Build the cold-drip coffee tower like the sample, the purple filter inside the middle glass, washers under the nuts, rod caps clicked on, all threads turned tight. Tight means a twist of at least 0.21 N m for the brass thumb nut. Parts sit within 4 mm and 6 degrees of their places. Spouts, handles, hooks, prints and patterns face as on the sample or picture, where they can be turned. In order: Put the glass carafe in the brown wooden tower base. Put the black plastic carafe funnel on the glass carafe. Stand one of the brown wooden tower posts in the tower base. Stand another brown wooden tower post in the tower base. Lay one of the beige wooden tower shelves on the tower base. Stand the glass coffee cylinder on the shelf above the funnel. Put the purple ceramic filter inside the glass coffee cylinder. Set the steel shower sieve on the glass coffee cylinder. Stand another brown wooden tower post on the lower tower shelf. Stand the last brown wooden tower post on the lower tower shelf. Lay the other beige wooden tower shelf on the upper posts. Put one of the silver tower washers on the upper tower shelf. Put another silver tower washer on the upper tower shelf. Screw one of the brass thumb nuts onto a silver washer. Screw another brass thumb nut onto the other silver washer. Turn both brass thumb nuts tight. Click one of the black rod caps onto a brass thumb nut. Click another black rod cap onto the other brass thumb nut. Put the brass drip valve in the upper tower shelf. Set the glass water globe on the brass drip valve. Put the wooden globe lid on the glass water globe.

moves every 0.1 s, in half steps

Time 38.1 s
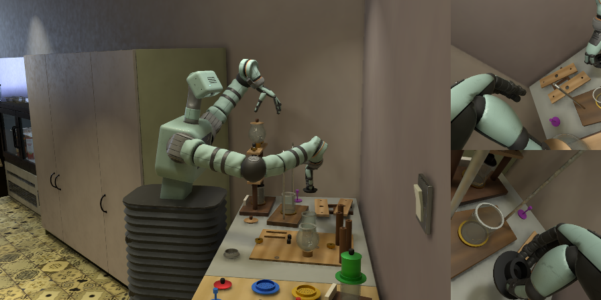C511 R581629719501600499503501600026t512519604i518557605m503557605e521595660 L545557768489599500401489496081t513510603i518411604m503410605e524524841

R456486536500464502500
R458488538500462500500
R460490540500462500500
R462494539500462500500
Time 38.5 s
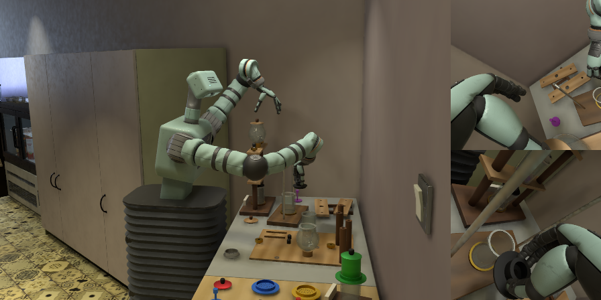C511 R572626727501600499475501597026t512519604i518557605m503557605e523594663 L545557768489599500401489496081t513510603i518411604m503410605e524524841

R464498539500462500500t502510498m501496499
R467500541500464502500
R469504540500464502500
R474514535500464500500
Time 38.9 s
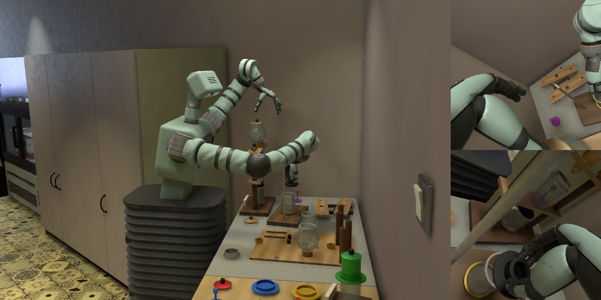C511 R565627736501600500448501586026t514518604i518557605m504557605e526594670 L545557768489599500401489496081t513510603i518411604m503410605e524524841

R481522528500466500500
R489526516500480500500
R495526505500492500500
R496516499
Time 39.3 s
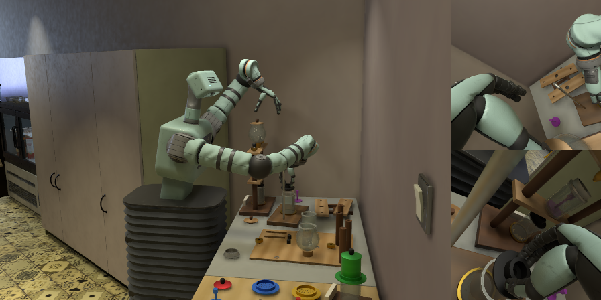C511 R563633740501600500435501576026t514518604i518557605m504557605e527597676 L545557769489599500401489496081t513510603i518411604m503410605e524524841

hold
hold
hold
R500504498
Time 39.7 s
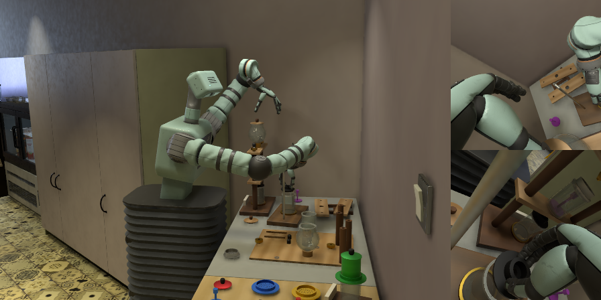C511 R563634740501600500435501576026t514518604i518557605m504557605e527598676 L545557768489599500401489496081t513510603i518411604m503410605e524524841

R502512498
R500510498
R498504500
R498500500
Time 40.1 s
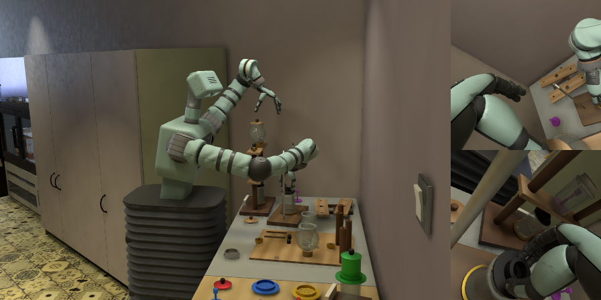C511 R563636740501600500435501576026t514518604i518557605m504557605e527599676 L545557768489599500401489496081t513510603i518411604m503410605e524524841

hold
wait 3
R498498498
R498500498
R496502501
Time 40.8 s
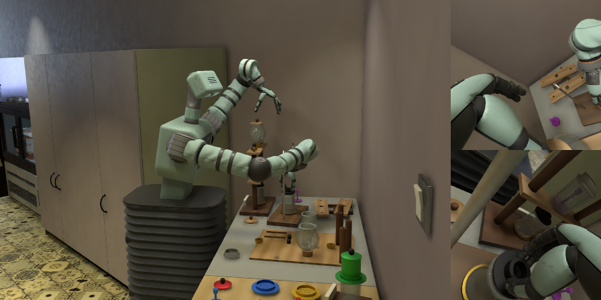C511 R563637740501600500435501576026t514518604i518557605m504557605e527599676 L545557768489599500401489496081t513510603i518411604m503410605e524524841

R496504501
R498506498
R498508498
hold
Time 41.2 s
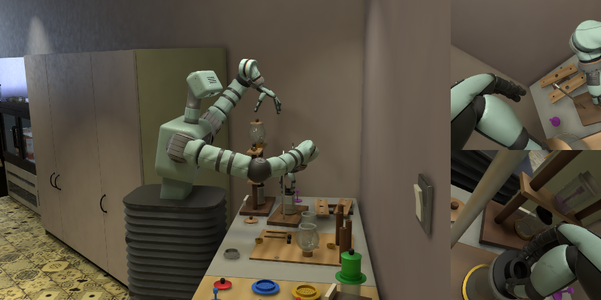C511 R563638740501600500435500576026t514518604i518556605m504556605e527600676 L545557768489599500401489496081t513510603i518411604m503410605e524524841

hold
hold
R500500498498500498500
R498494498497500496500
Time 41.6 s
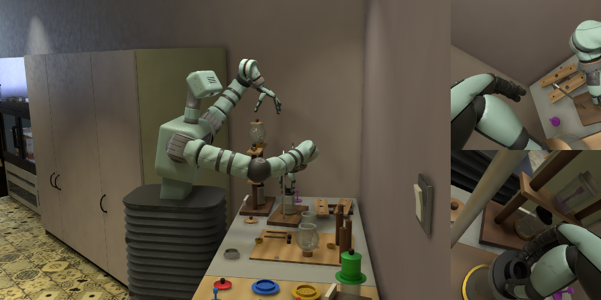C511 R563638740501600500435501576026t514518604i518556605m504556605e527600676 L545557768489599500401489496081t513510603i518411604m503410605e524524841

R498488500497500496500
R496484501497500496500
R496488501t500511498m500497499
hold
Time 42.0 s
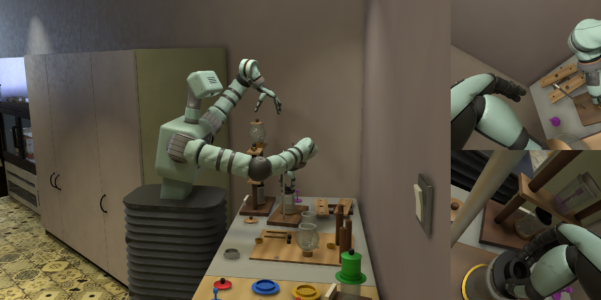C511 R563636740503600498435503576026t514518604i518556605m504556605e527599676 L545557768489599500401489496081t513510603i518411604m503410605e524524841

hold
R498496498
hold
R498498498502500502500
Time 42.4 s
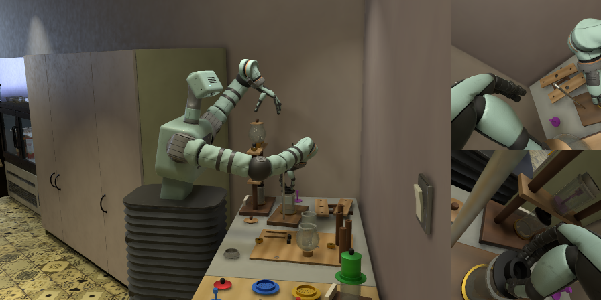C511 R563636740503600498435503576026t513518604i518556605m503557605e527599676 L545557768489599500401489496081t513510603i518411604m503410605e524524841

R498500498505500503500
R498500498
R498500498
R498500500
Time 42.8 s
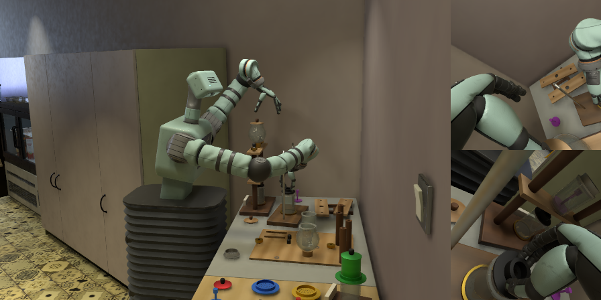C511 R563637740501600500435501576026t513518604i518556605m503557605e527599676 L545557768489599500401489496081t513510603i518411604m503410605e524524841

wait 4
R498498498
hold
R498502498
R498504498
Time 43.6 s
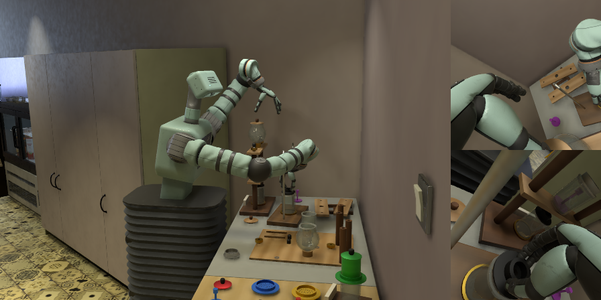C511 R563637739501600500435501576026t513518604i518556605m503557605e527600676 L545557768489599500401489496081t513510603i518411604m503410605e524524841

R498506500
R496508501
hold
hold
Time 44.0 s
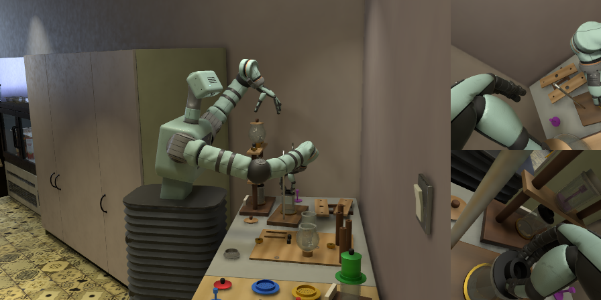C511 R563639740501600500435501576026t513518604i518556605m503557605e526601676 L545557768489599500401489496081t513510603i518411604m503410605e524524841

hold
Rt500505499i500497499m500498499
R498496498t501500500i500499500m500499500
R498494498t500499500i500501500m500501500
R498492500t500499500i500502500m500502500
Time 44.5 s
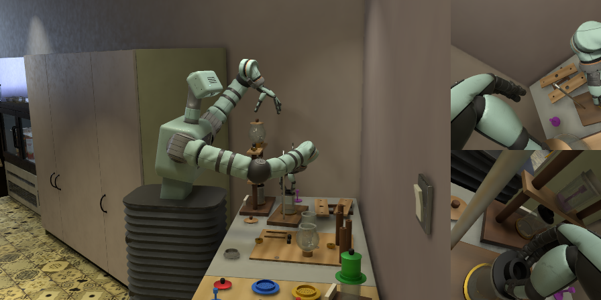C511 R563639739501600500435501576028t513517604i518557606m503557605e526601676 L545557768489599500401489496081t513510603i518411604m503410605e524524841

R498482500t500498500i500503500m500503500
R498470498500502500500t500497500i500503500m500503500
R501458492498510502500t500494500i500508500m500508500
R503454485499518504500t500497500
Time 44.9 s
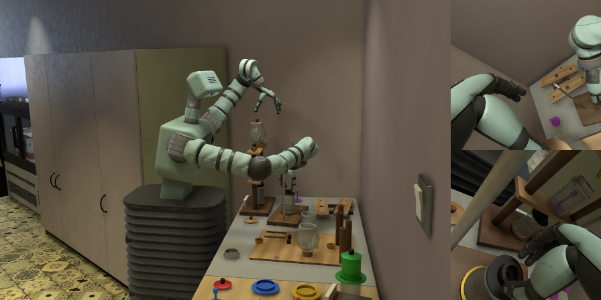C511 R563633739501600500437501578036t513514604i518562606m503562605e527597675 L545557768489599500401489496081t513510603i518411604m503410605e524524841

R510460474497526505500
R514466465497530507500
R515474459497532507500
R515480457497532505500
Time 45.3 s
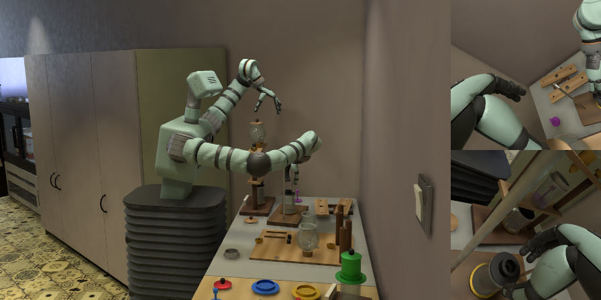C511 R567626732496600498455500590042t513512604i518567605m503567605e526593668 L545557768489599500401489496081t513510603i518411604m503410605e524524841

R513486457497532505500
R511492459499532506500
R508498464499530506500
R507502468499528504500
